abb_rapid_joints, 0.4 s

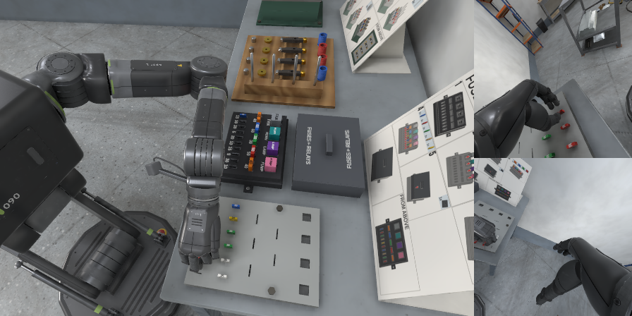R joints 144 51 -84 117 -80 98 -113, 396 -185 322, 0 0 -100, 100 0 0, 96, tips 15 -12 123, 21 106 124, 4 106 125, -13 107 122, -28 104 102. L joints 80 42 -69 110 86 -62 -11, 465 51 34, 2 -6 -100, -27 96 -6, 13, tips 15 -33 124, 24 -61 126, 7 -61 125, -10 -40 66, -22 -39 60. Torso joints 188. Base. Camera 663 -86 655, -30 51 -81, 90 43 -6
T_ROB_R: MoveAbsJ [143.5,51.3,-84.2,117.1,-80.2,98.3,-113.2], vmax, fine, tool0;
T_ROB_R: g_MoveTo 96.0;
T_ROB_R: Set_thumb [14.9,-12.0,123.1];
T_ROB_R: Set_index [21.1,105.6,124.2];
T_ROB_R: Set_middle [3.9,106.3,125.3];
T_ROB_R: Set_ring [-12.6,106.7,121.6];
T_ROB_R: Set_little [-28.1,104.4,102.2];
T_ROB_L: MoveAbsJ [79.5,41.6,-69.0,109.9,85.9,-61.9,-11.3], vmax, fine, tool0;
T_ROB_L: g_MoveTo 12.5;
T_ROB_L: Set_thumb [14.6,-33.0,124.1];
T_ROB_L: Set_index [24.2,-60.6,125.6];
T_ROB_L: Set_middle [6.7,-60.5,125.3];
T_ROB_L: Set_ring [-9.7,-40.3,66.0];
T_ROB_L: Set_little [-21.7,-39.4,59.6];
Set_torso [188.4];
Set_base [0.0,0.0,0.0];

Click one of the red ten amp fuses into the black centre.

T_ROB_L: MoveAbsJ [78.1,41.5,-69.6,109.6,84.7,-60.7,-11.9], vmax, fine, tool0;
T_ROB_L: g_MoveTo 9.3;
T_ROB_L: Set_thumb [14.6,-35.0,124.1];
T_ROB_L: Set_index [24.2,-56.6,125.6];
T_ROB_L: Set_middle [6.7,-57.5,125.2];
T_ROB_L: Set_ring [-9.7,-40.2,65.5];
T_ROB_L: Set_little [-21.5,-39.4,59.6];
Set_base [0.1,0.0,0.0];
